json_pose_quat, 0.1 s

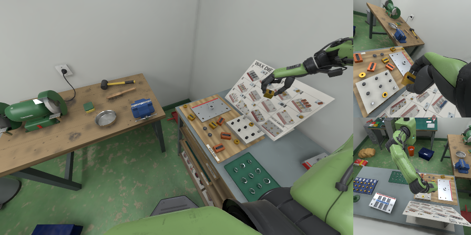R 506 -522 255, -1 2 -100, 69 73 1, 29, tips 14 25 124, 23 69 125, 6 69 125, -10 43 56. Base. Camera 127 -12 607, 63 -10 -77, -15 -99 0
{"arm": {"position": [0.506, -0.522, 0.255], "rotation": [0.010, -0.370, -0.929, -0.009], "gripper": 0.029, "thumb": [0.014, 0.025, 0.124], "index": [0.023, 0.069, 0.125], "middle": [0.006, 0.069, 0.125], "ring": [-0.010, 0.043, 0.056]}, "base": [0.000, 0.000, 0.000]}

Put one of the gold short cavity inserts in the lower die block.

{"arm": {"position": [0.504, -0.523, 0.255], "rotation": [0.009, -0.370, -0.929, -0.010], "gripper": 0.014, "thumb": [0.016, 0.044, 0.119], "index": [0.023, 0.061, 0.123], "middle": [0.006, 0.059, 0.122]}, "base": [0.000, 0.000, -0.091]}
